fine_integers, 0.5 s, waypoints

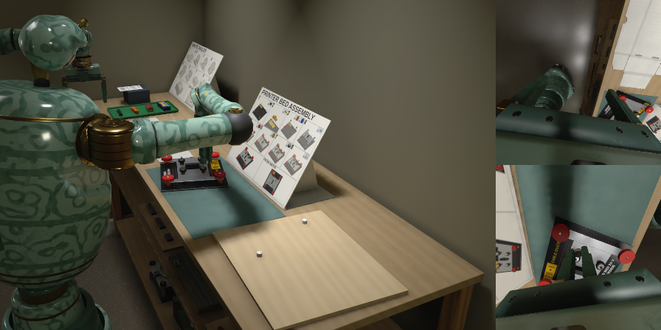R 542 -160 92, -1 0 -100, -97 24 1, 13. L 463 286 239, 0 0 -100, 78 -62 0, 110. Base. Camera -618 -1026 720, 78 47 -41, 52 -85 1
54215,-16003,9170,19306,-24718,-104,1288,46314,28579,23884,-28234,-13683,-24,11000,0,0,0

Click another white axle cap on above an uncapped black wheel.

56371,-13227,8029,19374,-24795,-17,0,46281,28584,23891,-28242,-13687,-12,11000,0,20,1
